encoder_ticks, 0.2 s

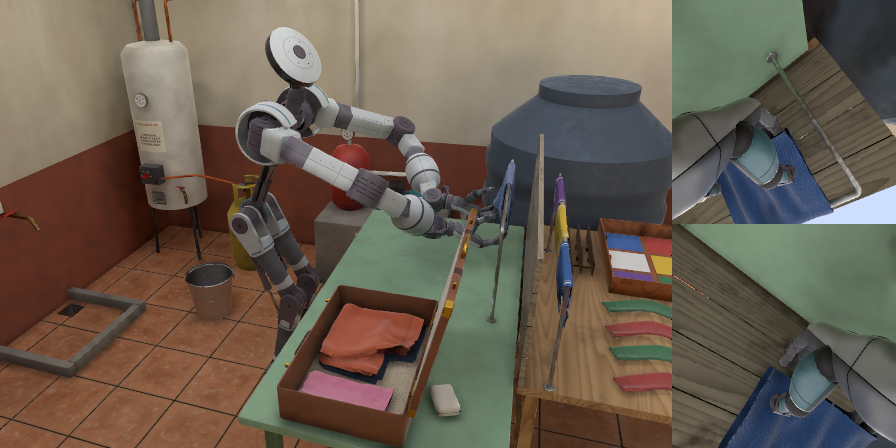R joints 99 20 -121 79 -25 -66 -50, 932 -50 164, 79 6 61, 60 4 -80, 55, tips 21 20 153, 30 96 155, 6 96 155. L joints 90 36 -103 91 -35 -60 -62, 902 139 204, 78 -6 62, -62 4 79, 35, tips 21 -29 153, 30 -83 155, 6 -85 154. Torso joints 495. Base. Camera 975 -2041 1114, -30 85 -44, 95 32 -2
3172,2280,671,2950,1759,1292,1480,55,21,20,153,30,96,155,6,96,155,3071,2460,878,3082,1649,1360,1347,35,21,-29,153,30,-83,155,6,-85,154,495,0,0,2048

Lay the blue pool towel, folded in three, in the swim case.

3173,2281,672,2952,1759,1292,1479,56,21,20,153,30,96,155,6,97,155,3076,2456,871,3076,1649,1359,1354,26,21,-34,153,30,-77,155,6,-80,154,495,0,0,2048
